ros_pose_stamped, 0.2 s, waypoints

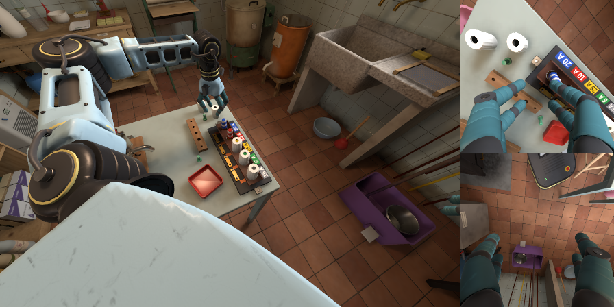R 388 -321 255, 0 0 -100, 38 93 0, 112, tips 19 -66 131, 19 66 131, -19 66 131, -19 -66 131. L 473 375 126, -1 -1 -100, 18 -98 1, 35, tips 18 26 131, 19 -26 131, -19 -26 131, -19 26 131. Base. Head 35 57. Camera 110 40 548, 44 31 -84, 57 -82 0
right_pose: {position: {x: 0.3877, y: -0.3209, z: 0.2548}, orientation: {x: -0.192, y: -0.981, z: 0.001, w: 0.000}}
right_gripper: {position: 0.1117}
right_thumb: {thumb_x: 0.0186, thumb_y: -0.0659, thumb_z: 0.1312}
right_index: {index_x: 0.0186, index_y: 0.0657, index_z: 0.1312}
right_middle: {middle_x: -0.0186, middle_y: 0.0657, middle_z: 0.1312}
right_ring: {ring_x: -0.0186, ring_y: -0.0657, ring_z: 0.1312}
left_pose: {position: {x: 0.4728, y: 0.3746, z: 0.1258}, orientation: {x: 0.996, y: 0.090, z: -0.005, w: 0.007}}
left_gripper: {position: 0.0354}
left_thumb: {thumb_x: 0.0181, thumb_y: 0.0259, thumb_z: 0.1313}
left_index: {index_x: 0.0186, index_y: -0.0256, index_z: 0.1308}
left_middle: {middle_x: -0.0186, middle_y: -0.0260, middle_z: 0.1312}
left_ring: {ring_x: -0.0186, ring_y: 0.0255, ring_z: 0.1309}
base: {forward: 0.0000, left: 0.0000, turn_left: 0.000}
head: {pan: 0.610, tilt: 0.995}

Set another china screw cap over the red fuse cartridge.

right_pose: {position: {x: 0.3877, y: -0.3208, z: 0.2549}, orientation: {x: -0.189, y: -0.982, z: -0.002, w: 0.001}}
left_pose: {position: {x: 0.5015, y: 0.4369, z: 0.1061}, orientation: {x: 0.936, y: 0.353, z: -0.001, w: -0.004}}
left_gripper: {position: 0.0359}
left_thumb: {thumb_x: 0.0182, thumb_y: 0.0265, thumb_z: 0.1315}
left_middle: {middle_x: -0.0186, middle_y: -0.0257, middle_z: 0.1312}
left_ring: {ring_x: -0.0186, ring_y: 0.0256, ring_z: 0.1309}
base: {forward: 0.0005, left: 0.0001, turn_left: -0.001}
